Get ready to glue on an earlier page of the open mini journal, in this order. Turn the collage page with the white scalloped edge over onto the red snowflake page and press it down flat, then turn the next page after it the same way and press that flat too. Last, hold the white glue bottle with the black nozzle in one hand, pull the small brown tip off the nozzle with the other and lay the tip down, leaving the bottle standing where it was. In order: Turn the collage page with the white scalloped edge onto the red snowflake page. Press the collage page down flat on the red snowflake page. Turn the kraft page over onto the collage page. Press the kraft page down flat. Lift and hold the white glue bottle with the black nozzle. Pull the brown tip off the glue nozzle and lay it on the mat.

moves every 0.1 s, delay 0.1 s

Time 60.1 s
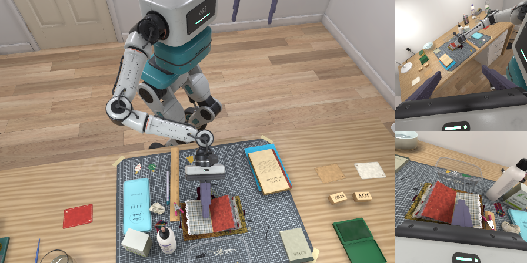C553 R506726329502559419402487488000e433670401 L549639487479562424409516539128e594649583

R514478506500500504500
R526471513500500506500
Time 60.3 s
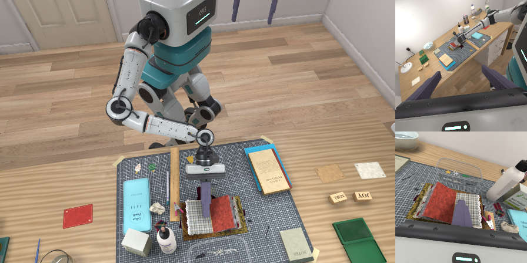C553 R507723330501559419402485488000e435669400 L549639487479562424409516539128e594649583

R536473518499500508500
R542480519499500508500
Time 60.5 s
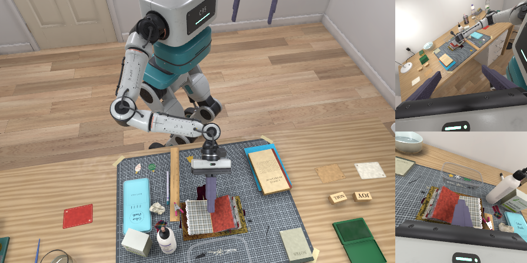C553 R514716333498559419403480488000e443671399 L549639487479562424409516539128e594649583

R541490516499500507500
R536497513499500505500
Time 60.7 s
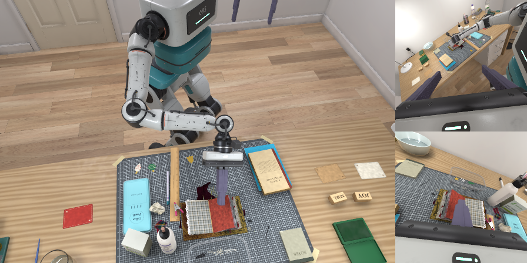C553 R523712337495559419404475488000e454672400 L549639487479562424409516539128e594649583

R524502507499500503500
R512504502
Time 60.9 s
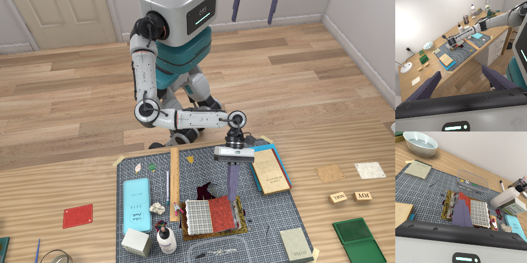C553 R530712340493558419405471488000e461673401 L549639487479562424409516539128e594649583

R503504498
R501504497
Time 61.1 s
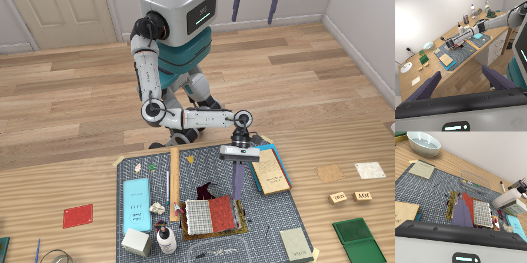C553 R532713340492558419405470488000e462674402 L549639487479562424409516539128e594649583

hold
hold
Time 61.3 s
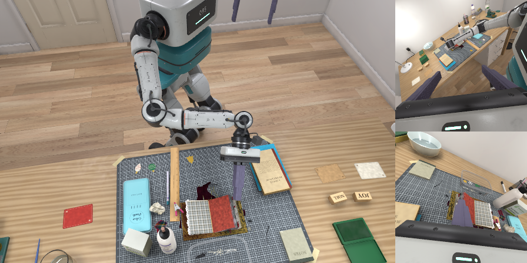C553 R532714339492558419405470488000e462674402 L549639487479562424409516539128e594649583

hold
R499506492
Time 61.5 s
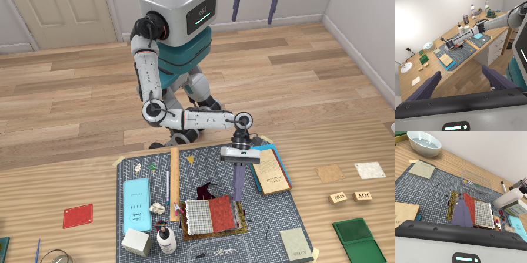C553 R532714339492558419405471488000e462674402 L549639487479562424409516539128e594649583

R498512484
R499513484
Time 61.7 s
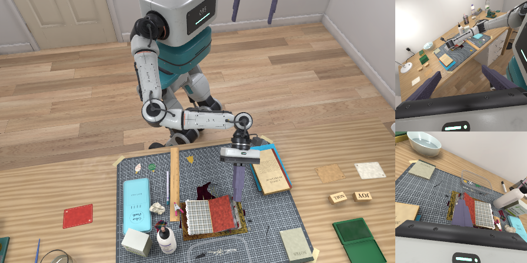C553 R531716337492558419405471488000e462674402 L549639487479562424409516539128e594649583

R499510487
R499508493
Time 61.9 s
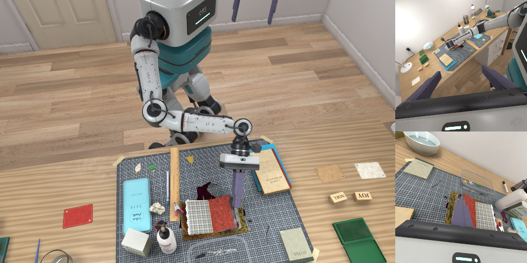C553 R531718333492558419405471488000e463675402 L549639487479562424409516539128e594649583

R498506497
R497502499
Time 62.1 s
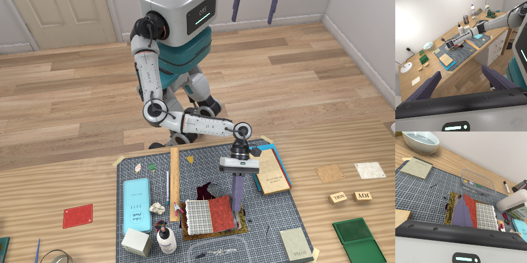C553 R531720332492558419405471488000e463675402 L549639487479562424409516539128e594649583

R496499499
R496496500
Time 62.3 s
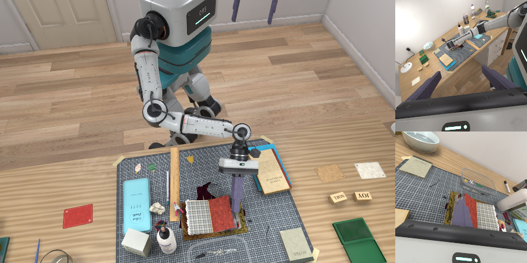C553 R530720332492558419405471488000e462675402 L549639487479562424409516539128e594649583

R495494500
R494492499
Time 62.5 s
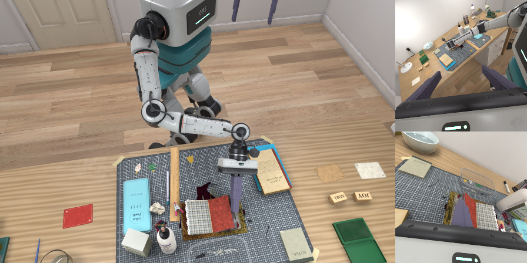C553 R529719332492557419405471488000e461674402 L549639487479562424409516539128e594649583

R492491499
R487490498500500499500
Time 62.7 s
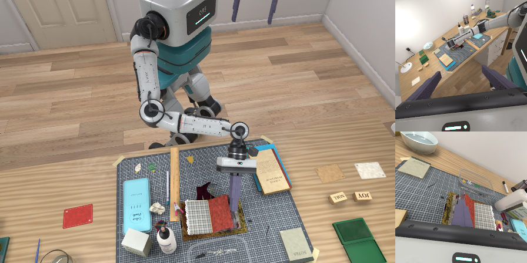C553 R528718332492557419405471488000e459674401 L549639487479562424409516539128e594649583

R485489498500500498500
R489492498
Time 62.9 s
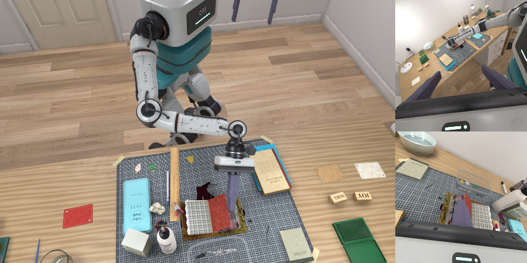C553 R525715331493558418405472488000e455672400 L549639487479562424409516539128e594649583

hold
hold
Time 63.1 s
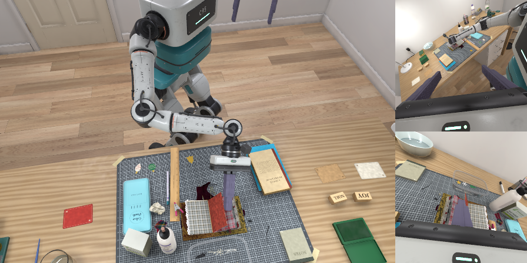C553 R523714331494558418405472488000e454672400 L549639487479562424409516539128e594649583

hold
R491496499500500498500
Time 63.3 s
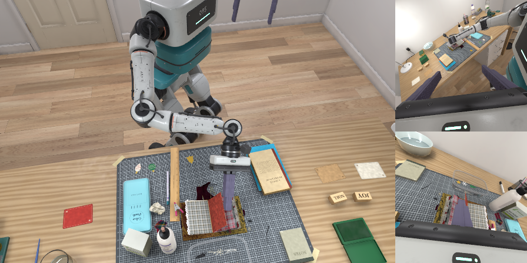C553 R523714331494558419405472488000e454672400 L549639487479562424409516539128e594649583

R480492498501500496500
R472493496501500495500
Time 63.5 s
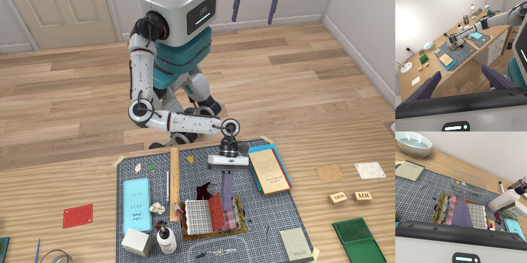C553 R519712331495558419404475488000e448671399 L549639487479562424409516539128e594649583

R470497496501500496500
R470504496500500497500
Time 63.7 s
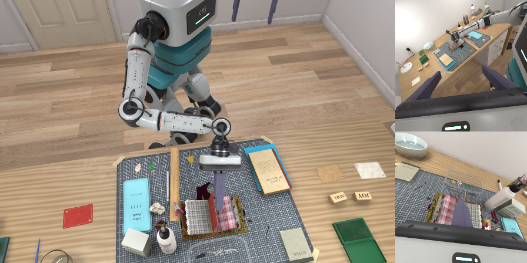C553 R512711330497559419403478488000e441668399 L549639487479562424409516539128e594649583

R473511496500500497500
R479518497501500498500
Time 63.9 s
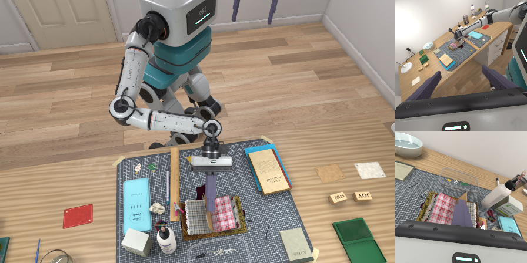C553 R506714329499559419403481488000e434667399 L549639487479562424409516539128e594649583

R486521498501500498500
R495521499500500498500
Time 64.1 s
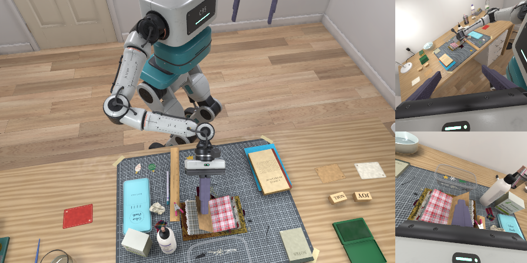C553 R503718329500559419402482487000e431667400 L549639487479562424409516539128e594649583

R502518500500500498500
R506514501
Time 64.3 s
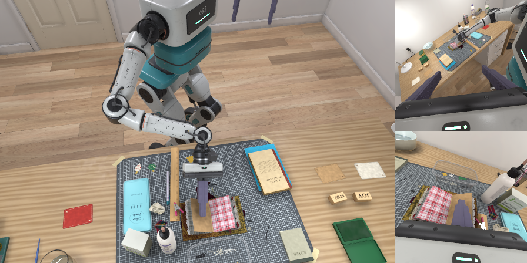C553 R503722328501559419402484487000e431668400 L549639487479562424409516539128e594649583

R507509501
R506507501
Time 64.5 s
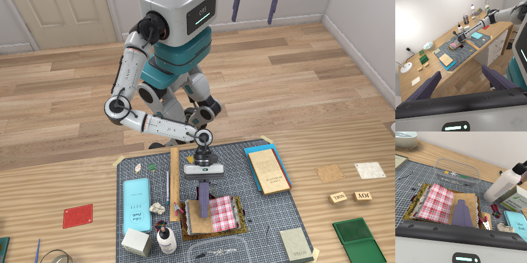C553 R505724329501559419402484487000e433669401 L549639487479562424409516539128e594649583

R503505501
R502503501
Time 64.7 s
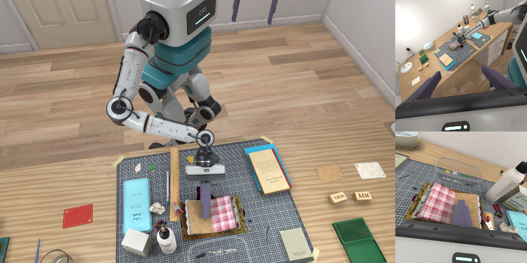C553 R506725329501559419402484487000e434670401 L549639487479562424409516539128e594649583

hold
hold
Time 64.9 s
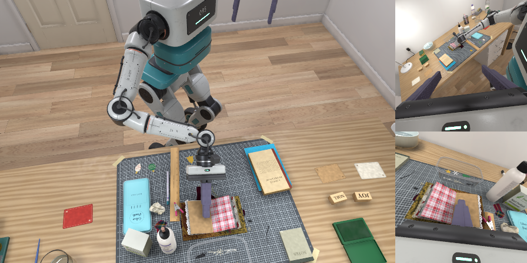C553 R506725329501559419402484487000e434670401 L549639487479562424409516539128e594649583

R499502500
R499500500501500500510
R500490500501496499509
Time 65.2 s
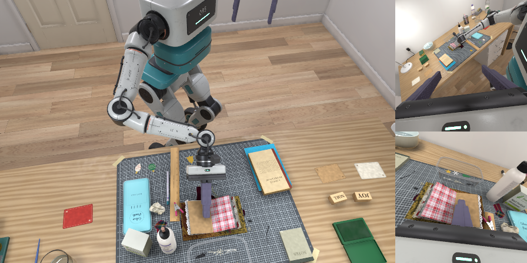C553 R506725329501559420402484487000e434670401 L549639487479562424409516539128e594649583

R499479500500492498520
R488474505500489498500
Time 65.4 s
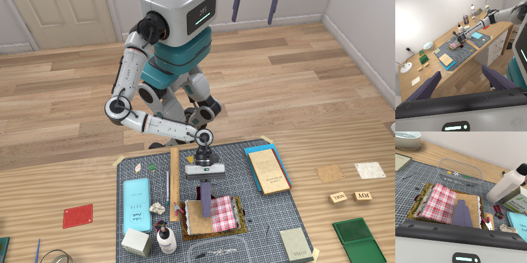C553 R506721329507559420403486482008e430667400 L549639487479562424409516539128e594649583

R476476511501486498524
R468478514501484497500
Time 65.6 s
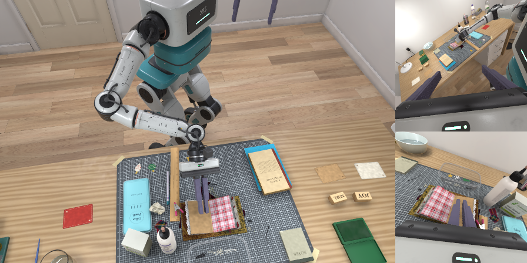C553 R501716331515559421405487472020e419658401 L549639487479562424409516539128e594649583

R463482515502484497526
R462484511502484497500
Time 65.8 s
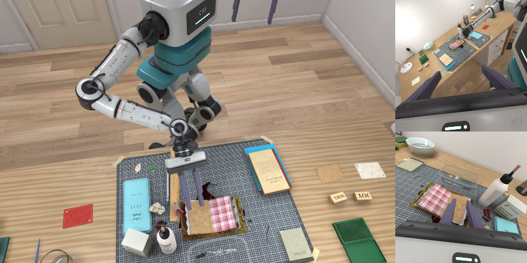C553 R493712334526560424409489460046e408644405 L549639487479562424409516539128e594649583

R464484503502484497513
R467485493502484497500
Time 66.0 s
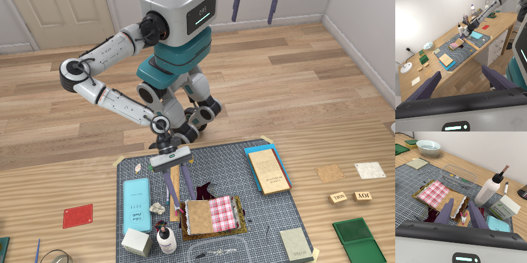C553 R485708335536560428414492449059e401631411 L549639487479562424409516539128e594649583

R469485483502484497513
R472486474501484497500
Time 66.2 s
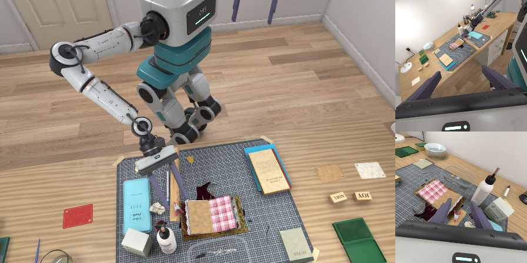C553 R478705332546560434421494440072e399623416 L549639487479562424409516539128e594649583

R475486468501484497511
R479486467501485497500
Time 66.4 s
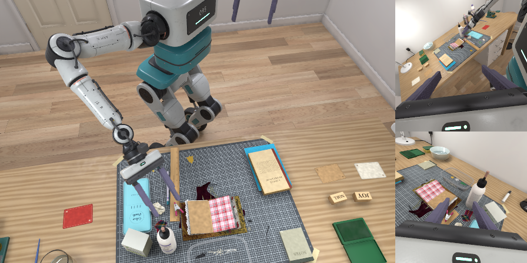C553 R473702325555559440428497430083e400619416 L549639487479562424409516539128e594649583

R482487469501486497505
R486491477501489498500
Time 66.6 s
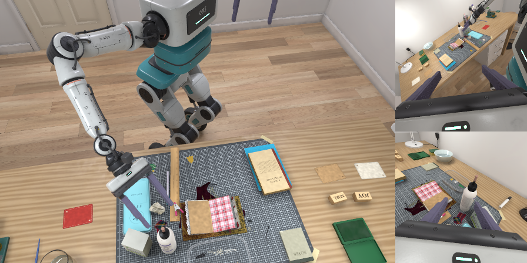C553 R469699318562558447436499423088e403620413 L549639487479562424409516539128e594649583

R490494484501493499500
R496496492500497499500
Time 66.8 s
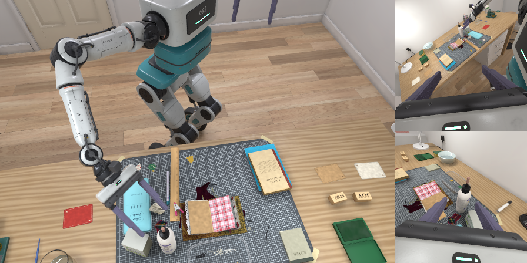C553 R466698314566558452441500419088e405622411 L549639487479562424409516539128e594649583

hold
R500500499
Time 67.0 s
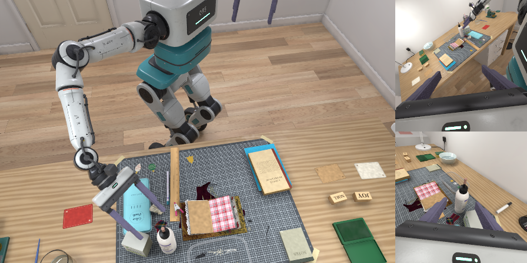C553 R466697314567557452442500419088e405623410 L549639487479562424409516539128e594649583

hold
hold
hold
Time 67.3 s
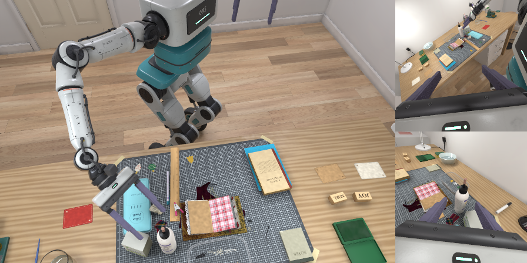C553 R466697314566557452441500419088e405623410 L549639487479562424409516539128e594649583

R506505495
R513512489
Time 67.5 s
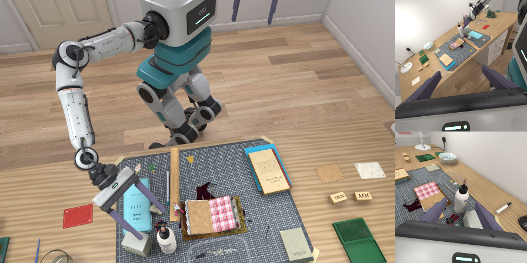C553 R467698313566557452441500419088e406624410 L549639487479562424409516539128e594649583

R519519485
R521520485
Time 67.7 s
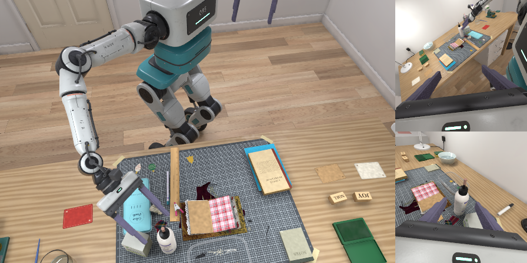C553 R471702310566557452442500419088e408630407 L549639487479562424409516539128e594649583

R516517488500500500500e502541493
R511513490
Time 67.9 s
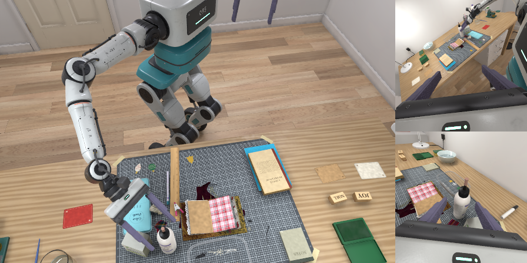C553 R475706307566558453442500419088e408638405 L549639487479562424409516539128e594649583

R509511490
R508512491
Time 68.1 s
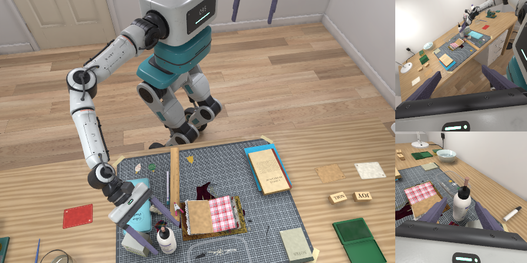C553 R477708305567558453442500419088e408649406 L549639487479562424409516539128e594649583

R510511492
R509509494
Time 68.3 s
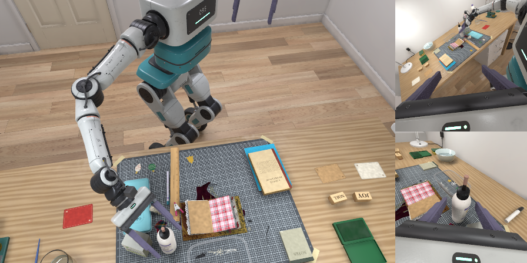C553 R479711303567557452442500419088e411656405 L549639487479562424409516539128e594649583

R506506496
R503502498
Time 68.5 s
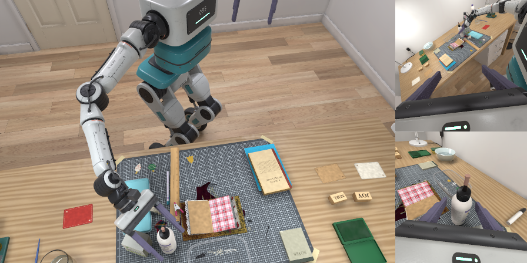C553 R480712302567558452442500419088e413658405 L549639487479562424409516539128e594649583

hold
hold
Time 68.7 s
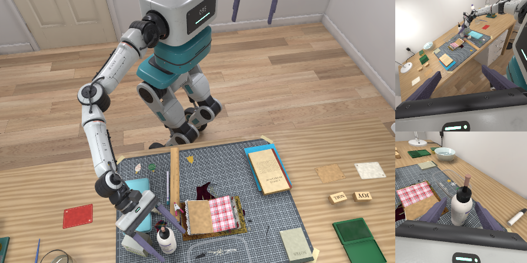C553 R481712302566557452442500419088e413658405 L549639487479562424409516539128e594649583

R500500500500500500460
R500500500500500500460
R500500500500500500460
hold
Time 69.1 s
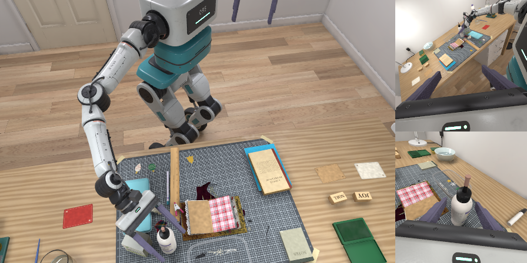C553 R481712302566557452442500419088e413658405 L549639487479562424409516539128e594649583

hold
R500500500500500500470
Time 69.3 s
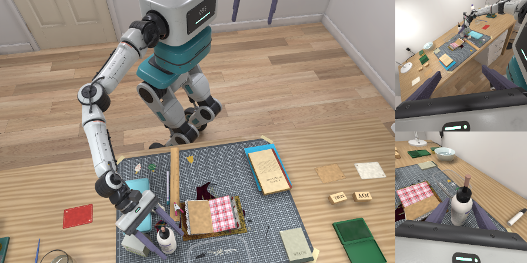C553 R481712302567557452442500419050e413658405 L549639487479562424409516539128e594649583

hold
hold
hold
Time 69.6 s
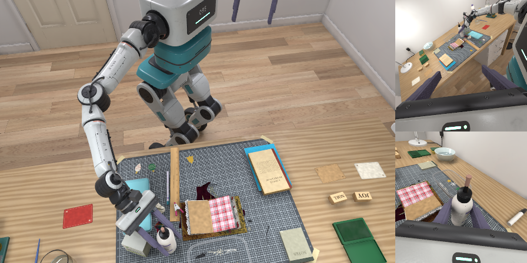C553 R481712302567557452442500419050e413658405 L549639487479562424409516539128e594649583

hold
L500500500500500500494
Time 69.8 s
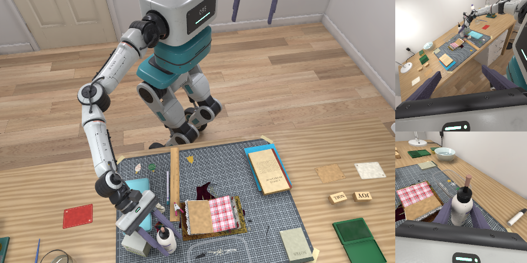C553 R481712302566557452442500419050e413658405 L549639487479562424409516539128e594649583

R500491500 L497502492
R500478500 L493505481500500501483
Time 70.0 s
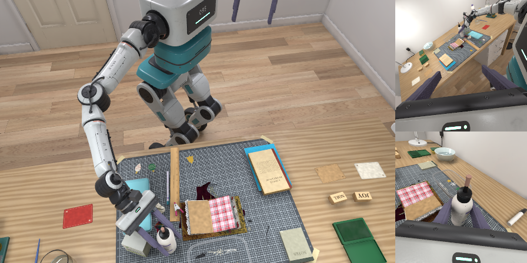C553 R481712302566558452442500419050e413658405 L549639487479562424409516538128e594649582

R501467504 L489508469500499502500
R505463512 L486510462500499502476
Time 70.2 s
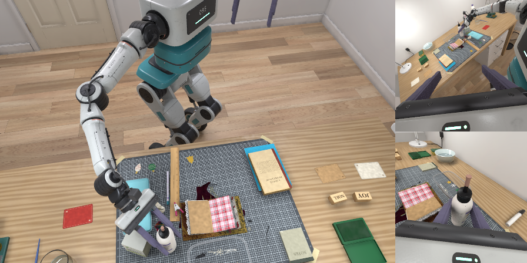C553 R481706302566558452441500419050e410652405 L547640481478562425409515539113e595649575

R512472522 L485509461499499502500
R516487530 L486509465499499502500
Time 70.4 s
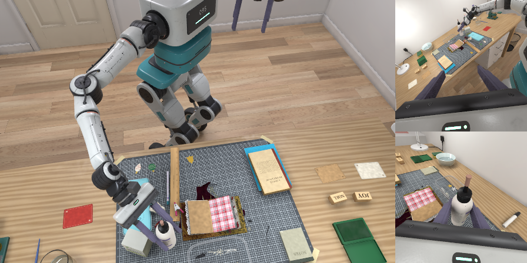C553 R482698305566557452441500419050e408639406 L544643473478562425409514538101e595649567

R514498534 L488508467499499502489
R516498538 L486509462499499502500
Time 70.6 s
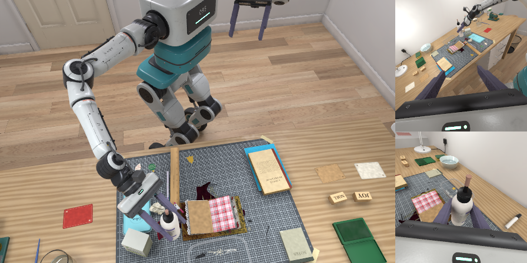C553 R486697313566558452441500419050e407629407 L541645465477561424408512537091e595649560

R519499544 L484510457499498503489
R521500547 L484511456500498503500
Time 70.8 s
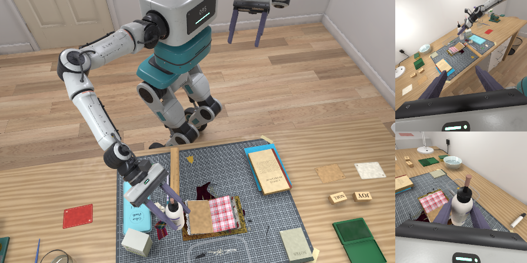C553 R489697321566557452441500419050e406623410 L538647457477561424408511537080e593650552

R521500548 L484511455499499503489
R522500547 L483512454499499503500
